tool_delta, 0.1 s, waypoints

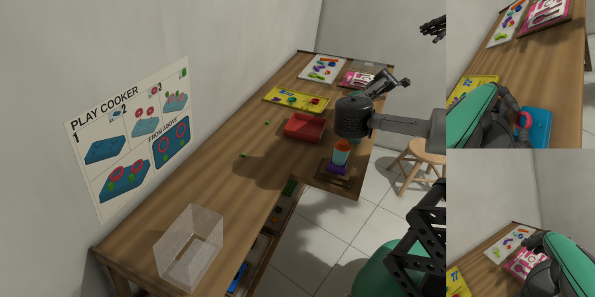R 769 344 1179, -76 64 13, 9 -10 99, 96, tips 15 -12 123, 21 106 124, 4 106 125, -13 107 122, -28 104 102. L 538 630 1072, 0 100 0, 22 0 -98, 14, tips 17 -26 107, 17 -66 108, 7 -45 63, -10 -42 56, -22 -42 50. Base. Camera 650, 0 60 80, 100 0 0

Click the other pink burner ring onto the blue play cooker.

R500500500 L498498505500500500486t500494497i501508496m500500500r500501501l501501501 B500500500
